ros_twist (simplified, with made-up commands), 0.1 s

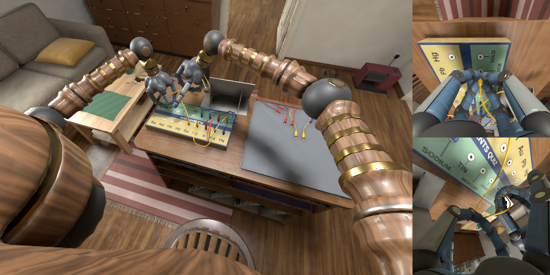R 720 338 139, 0 50 -87, -1 87 50, 0, tips 0 -8 165, 128 0 170, 0 8 164, -129 0 170. L 646 405 79, 1 -22 -98, 70 69 -15, 6, tips 0 12 178, 14 0 179, 0 -14 178, -11 0 178. Base. Camera 105 27 722, 52 17 -83, 31 -95 0

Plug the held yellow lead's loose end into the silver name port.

right_twist: {linear: {x: 0.000, y: 0.000, z: 0.000}, angular: {x: 0.00, y: 0.00, z: 0.00}}
right_gripper: {position: 0.094}
right_thumb: {thumb_x: 0.000, thumb_y: -0.164, thumb_z: 0.023}
right_index: {index_x: 0.038, index_y: 0.000, index_z: -0.030}
right_middle: {middle_x: 0.000, middle_y: 0.155, middle_z: 0.030}
right_ring: {ring_x: -0.045, ring_y: 0.000, ring_z: -0.034}
left_twist: {linear: {x: 0.002, y: 0.000, z: -0.010}, angular: {x: 0.07, y: 0.03, z: 0.00}}
left_gripper: {position: 0.000}
left_thumb: {thumb_x: 0.000, thumb_y: 0.000, thumb_z: 0.000}
left_index: {index_x: 0.000, index_y: 0.000, index_z: 0.000}
left_middle: {middle_x: 0.000, middle_y: 0.000, middle_z: 0.000}
left_ring: {ring_x: 0.000, ring_y: 0.000, ring_z: 0.000}
cmd_vel: {linear: {x: 0.000, y: 0.000}, angular: {z: 0.00}}
